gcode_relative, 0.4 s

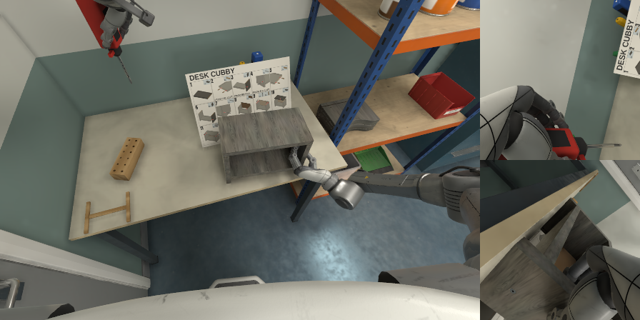R 605 -273 899, 98 10 17, -10 99 1, 11, tips 16 33 133, 25 60 136, 6 61 135, -12 61 132. L 679 241 1305, 11 57 -82, -98 18 -2, 35, tips 14 -24 134, 26 -76 136, 6 -76 135, -11 -75 132. Base. Head -5 56. Camera 129 -8 1574, 55 -5 -83, -9 -100 0

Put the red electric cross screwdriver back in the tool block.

T1 G91 G1 X-1.0 Y0.0 Z0.8 A0.0 B0.0 C0.0 S14.1
T1 M100 (thumb) -6.4 -41.0 17.7
T1 M100 (index) 4.8 25.3 10.5
T1 M100 (middle) 0.0 9.3 4.1
T1 M100 (ring) 0.0 5.2 1.2
T2 G91 G1 X0.0 Y0.0 Z0.0 A0.0 B0.0 C0.0 S20.3
